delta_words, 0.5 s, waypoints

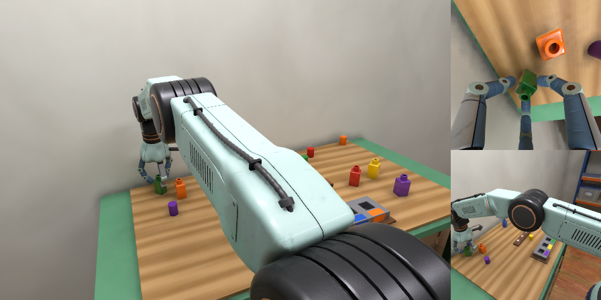R -242 462 807, -5 99 12, -51 7 -86, 41, tips 0 -28 146, 25 15 146, -25 14 146. Base. Camera 1376, -3 42 91, 100 6 0

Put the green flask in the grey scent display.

R down 2 tipaway 0 close 25t500510500i496497500m504498500 B500500500
